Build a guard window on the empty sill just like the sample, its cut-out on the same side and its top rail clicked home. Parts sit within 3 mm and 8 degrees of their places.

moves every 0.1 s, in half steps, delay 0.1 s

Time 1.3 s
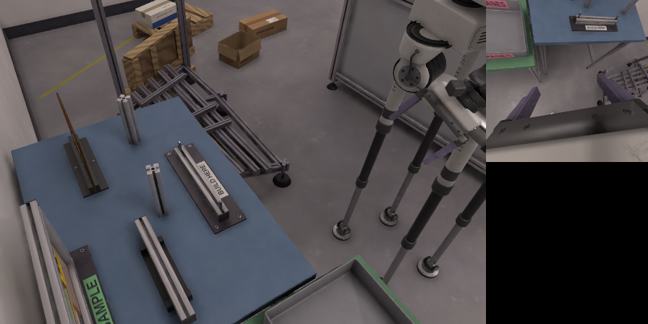C546 R592641403439579496450465579110e676671410

hold
R500494500
R500480500e500480500
R500464500e499464502
R500456500e499456502
R500458500e499458502
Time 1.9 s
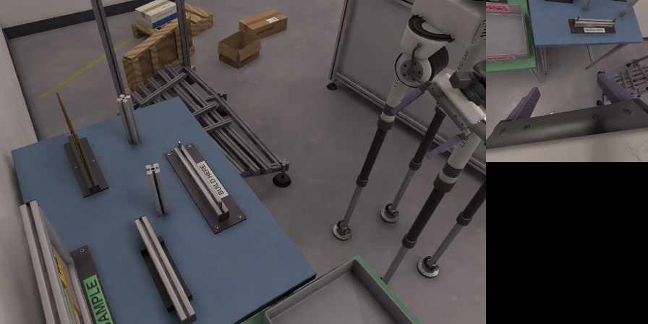C546 R592636403439579496450465579110e676667410

R500466500e499466502
R500480500e500480500
hold
hold
hold
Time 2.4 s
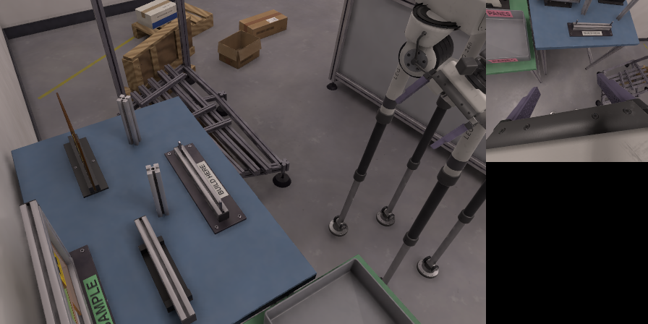C546 R592630403439579496450465579110e676659410

hold
B503499501
B511495504
B523489509
B535484513
B544480516
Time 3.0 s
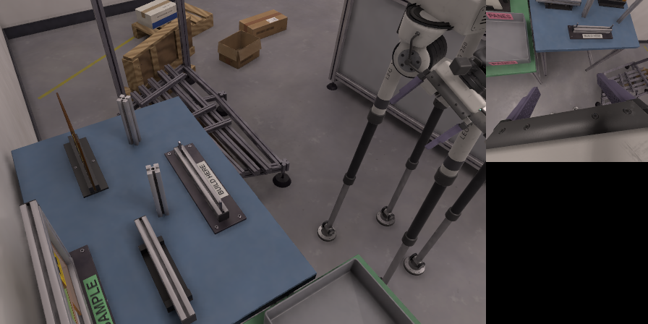C546 R585629402439579495448465578110e668659411

B551478519
B555476521
B558475522
B558474522
B555475521
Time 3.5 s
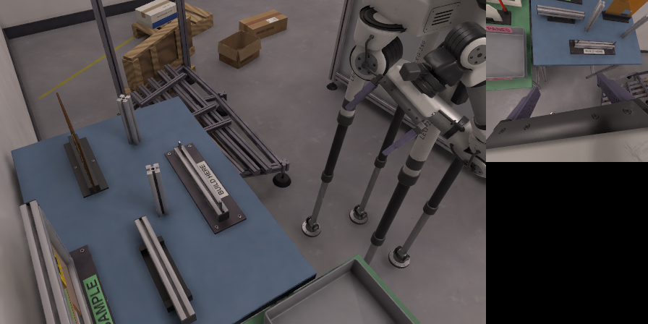C546 R562630396440579491443465574110e648659412

B550478519
B543481516
B535485513
B524489509
B513494505
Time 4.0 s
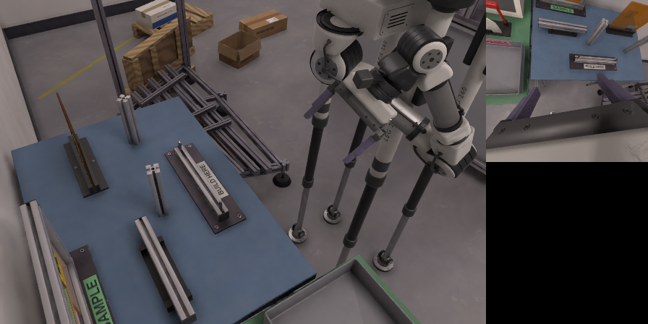C546 R542630390441580487438466571110e625659411

hold
hold
hold
hold
hold
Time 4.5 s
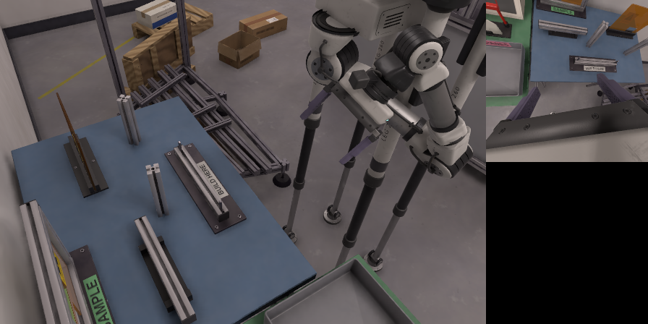C546 R541630390441579487438465570110e623659411

hold
hold
R498500499
R492502499503500499500
R479504493506500496500
R464506489509498495500
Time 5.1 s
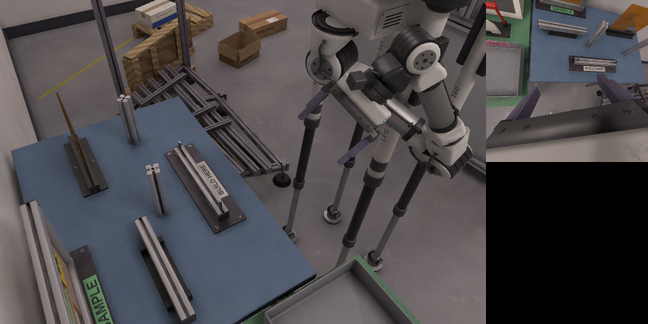C546 R539630390441580488438465570110e622659410

R448508488512496492500
R434512487516496489500
R420516487517494486500
R408522491518492484500
R398528495517490481500
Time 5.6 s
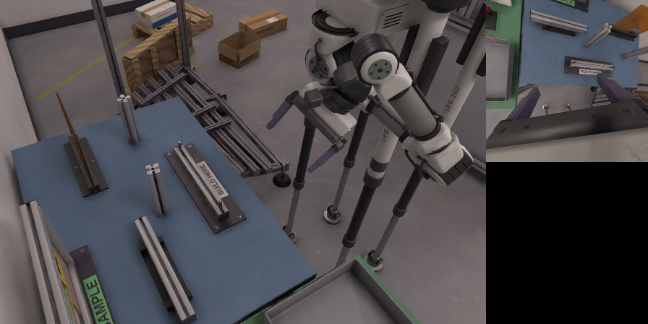C546 R522633386450587497431463562110e613651397

R389532500514486478500
R384536506509484475500e402438435
R383542513504482476500e398438445
R385544518500480476500e389436454
R390544522494478478500e383436462
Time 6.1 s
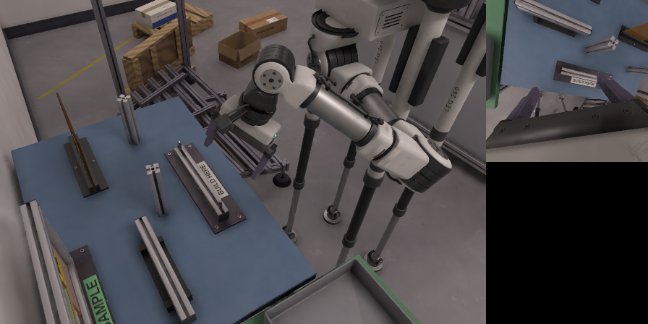C546 R491644387471596500416474548110e589635380

R396544524489478480500e380438476
R404542526486478483500e388440486
R413536525483480488500e394440498
R422530525480480491500e400450504
R430524522480482496500e410454511
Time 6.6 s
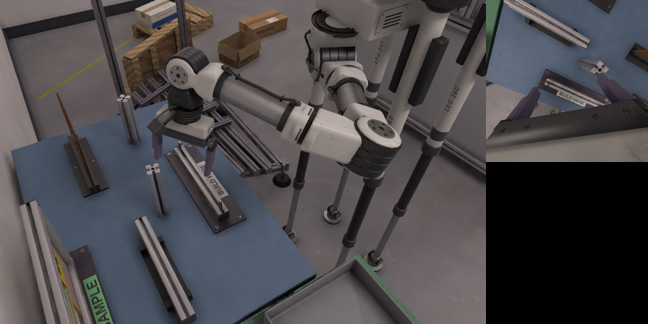C546 R463655394490598482404496529110e552616375

R440518518481486498500e424458515
R452512514483488499500e436466516
R462508512487490501500e450474515
R473506508490494502500e467482512
R485502504495496502500
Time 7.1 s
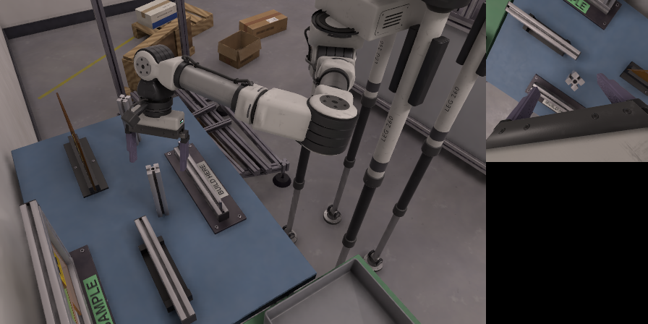C546 R451658398494595468402500520110e537608378

R495500502
hold
hold
R498502499500512500500
R496502498500526500500
R496504498500538500500
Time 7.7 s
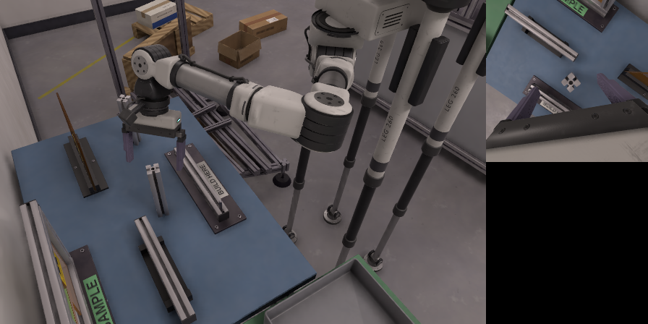C546 R450658398492594467402500522110e535607379

R494506498499546502500e527510492
R494506499499552502500
R494504499500554500500
R494504499500554500500
R494506499499554502500e529518493
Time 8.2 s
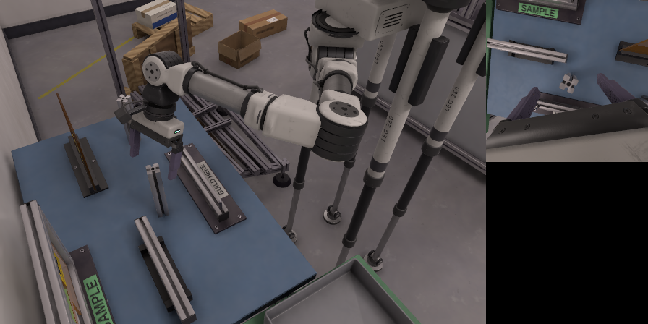C546 R448660398478594474424500565110e544612376

R496506500499554502500
R496506500499552502491
R496512500500548500500
R496520500500540500460e512522497
R497534501500524500500e512520497
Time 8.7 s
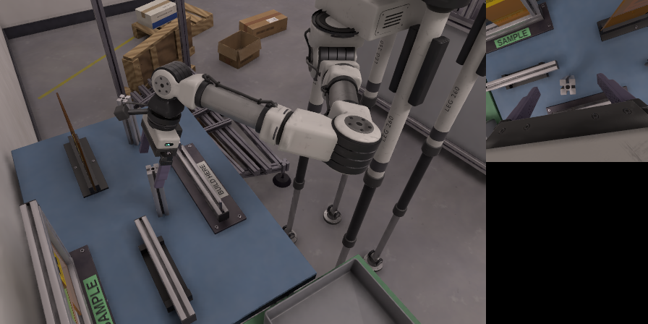C546 R447662397469594486459500591110e549618375

R500544500500508500460
R500546500500500500460
R498538499500500500460
R500522500500500500460
R500506500500500500460
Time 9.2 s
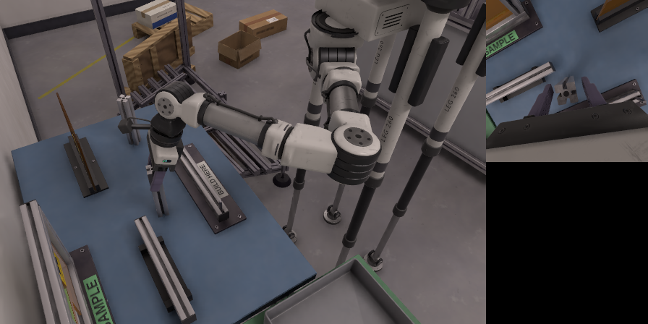C546 R446673397468594489469500595041e550624374

R502500501500500500466
hold
hold
hold
hold
R499476502
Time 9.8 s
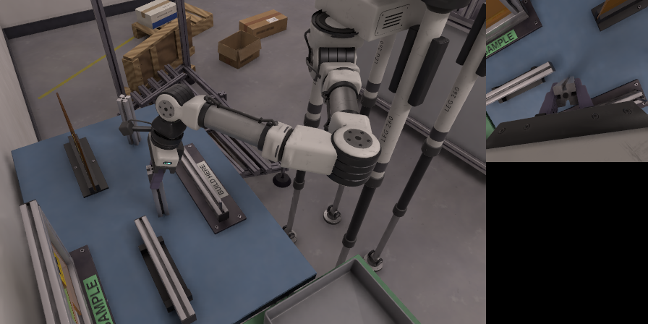C546 R446673397467594489469501595030e551624374

R502448501500498500500
R514422497500496500500e512454503
R535410495500494500500
R561418494499488502500
R585438491499484502500
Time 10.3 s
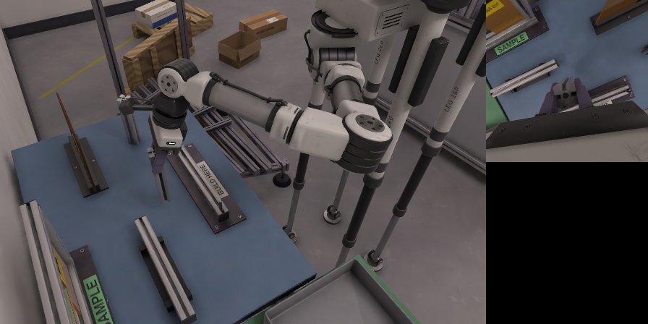C546 R451656397468594488466500594030e553616375

R597460488498482499500e590478509
R603476488499482497500e595488513
R605492489501484498500e601502518
R599504488500486500500e602514522
R569518491500490500500e573518519
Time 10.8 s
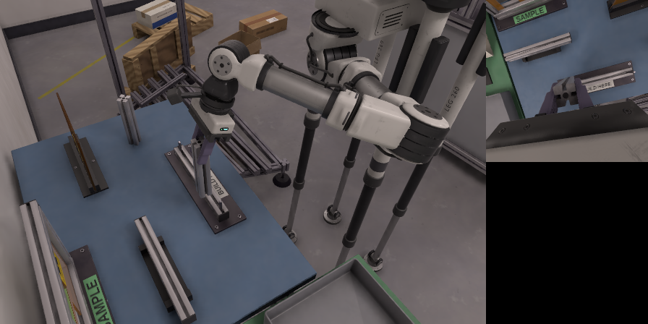C546 R481649394470594482450501587030e583613379

R537528496500494500500
R513522499
hold
hold
hold
R500510500
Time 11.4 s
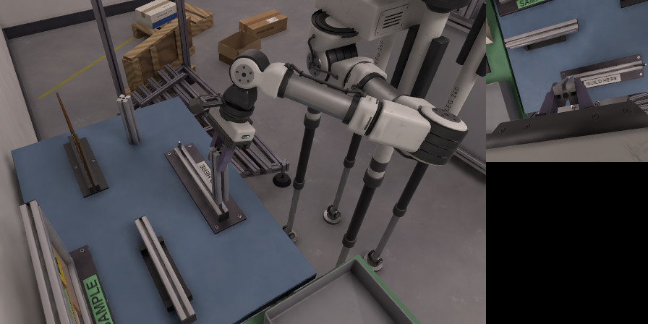C546 R486653394471594481448501586030e588616380

R500524500
R500532500
R500534500
R500534500
R500530500
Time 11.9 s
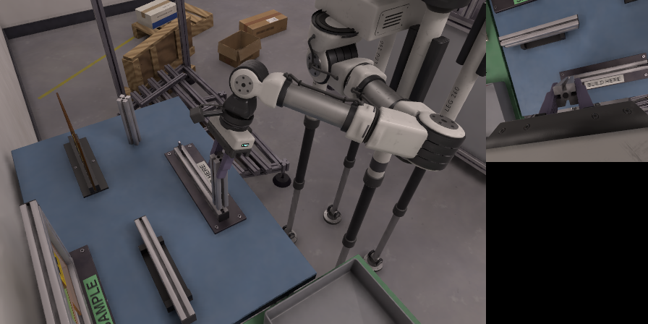C546 R486660393470594481448501586030e589620380

R502518501
hold
hold
hold
R500504500501500498514
hold
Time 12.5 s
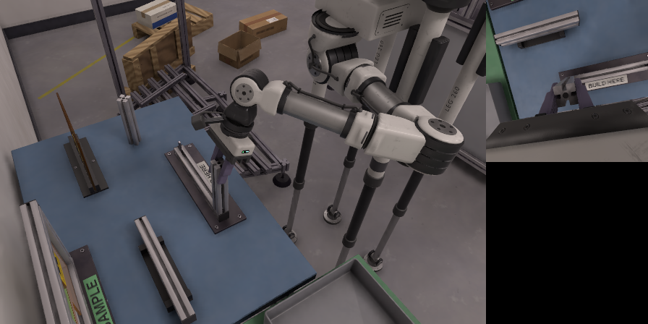C546 R486664393470593481448501586030e589622380

hold
hold
hold
R500500500
R500488500
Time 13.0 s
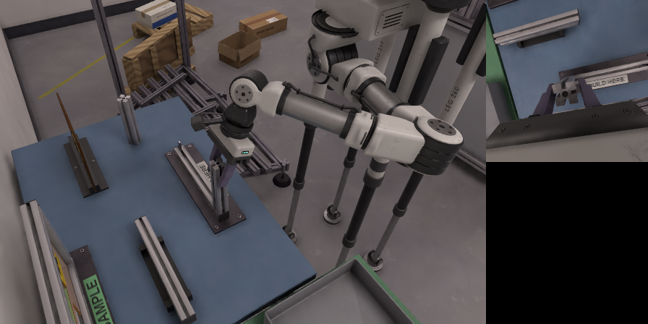C546 R486664393471594481448501586044e589622380

R500464500e499474502
R496438505500502500500e491462500
R485418513500506500500e477456497
R466428533500512500500e452458490
R441460560500520500500e422466484
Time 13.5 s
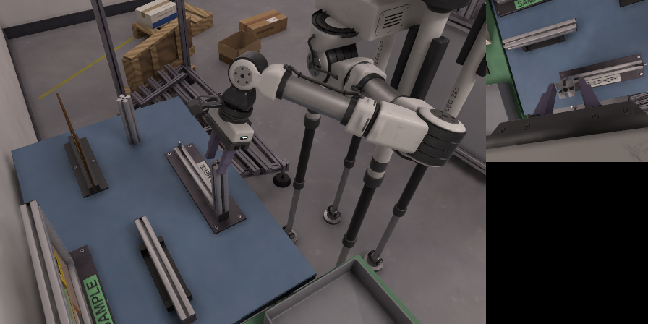C546 R484652395470594482450501587044e586615380

R426488575500524500500e403476482
R423498578500526500500e400484485
R423500578500528500503e397484492
R424500580500528500500e396484498
R424500580502528501506e398490504
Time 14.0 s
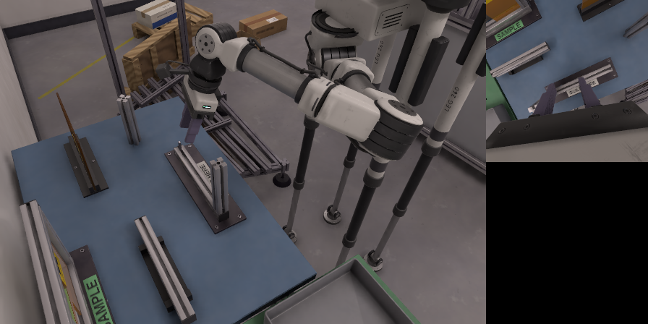C546 R465646414467594489470501595044e561608376

R423500578501528503500e397494512
R423500578499528502504e399494517
R424502578499526502500e398498523
R424506578502524501503e403500528
R424514578502524501500e405504533
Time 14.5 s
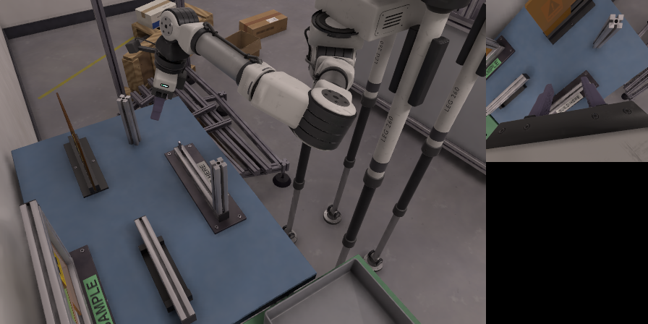C546 R442647437465594498498501600057e528606381

R425522577499522502500e408512536
R426530575499520502500e413514541
R430536572502516501500e420514544
R431542568502514501500
R441540560501512503500
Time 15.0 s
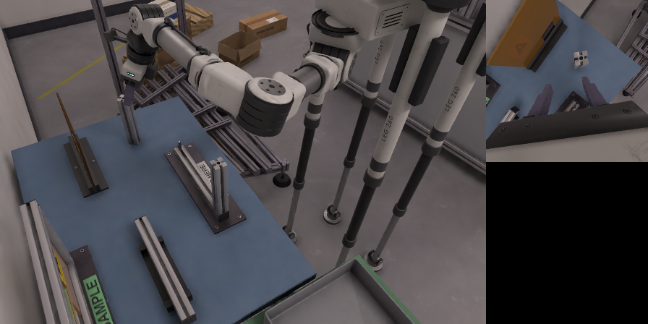C546 R423653456465594504515501599057e508608390

R457530543499508502500
R474518524499504502500
hold
R497502501
R500500500
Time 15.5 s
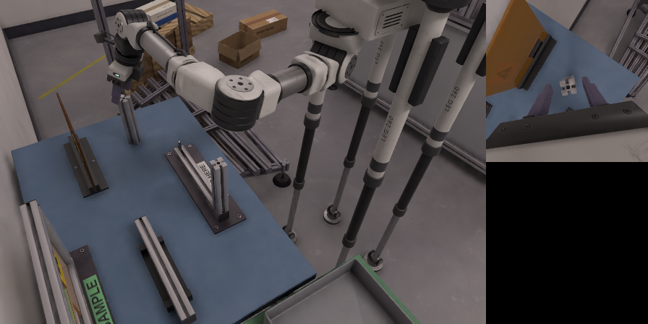C546 R413660466465594506522502598057e497613398

hold
R500508500
R500522500500502500500
R500538500500502500495e498512499
R500548500
